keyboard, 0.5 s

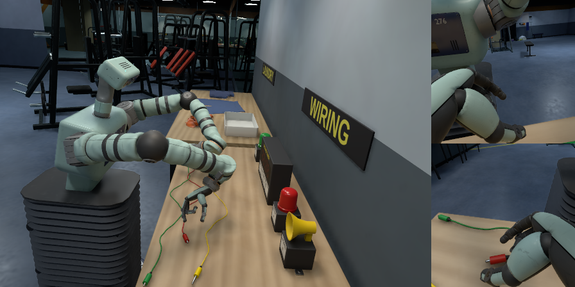R -41 575 804, 2 71 -70, -97 17 15, 29, tips 13 10 104, 13 68 105, 5 37 62. L -114 560 1312, -29 70 65, 96 23 18, 30, tips 13 -10 104, 13 -69 106, 5 -37 62. Base. Camera 652, 2 36 93, 100 -6 0

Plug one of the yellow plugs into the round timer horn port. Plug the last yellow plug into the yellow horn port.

R> d9 f13 s82 k11 q17 j9 L> d67 f26 w38 i10 e11 l11 x1
